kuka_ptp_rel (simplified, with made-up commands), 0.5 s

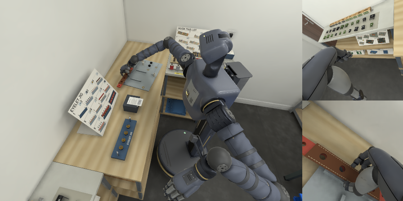R joints 55 84 -79 89 55 -38 53, 501 -579 46, 0 0 -100, 89 -46 0, 23, tips 15 20 124, 15 72 125, 6 44 67, -10 40 59, -21 40 53. L joints 127 111 -91 136 -98 94 -144, 327 442 316, 0 0 -100, -97 -26 0, 96, tips 15 12 123, 21 -106 124, 4 -106 125, -13 -107 122, -28 -104 102. Torso joints 698. Base. Camera 475 560 990, -13 -64 -76, -98 17 2

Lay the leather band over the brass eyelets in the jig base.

R: PTP_REL {A1 2.88, A2 2.59, A3 3.23, A4 5.53, A5 1.96, A6 -6.75, A7 -1.34}
R: GRIP(7.8)
R: SET_middle({middle_x 0.0, middle_y 1.1, middle_z -3.3})
R: SET_ring({ring_x -0.9, ring_y 1.6, ring_z -1.9})
R: SET_little({little_x -0.3, little_y 0.8, little_z -1.1})
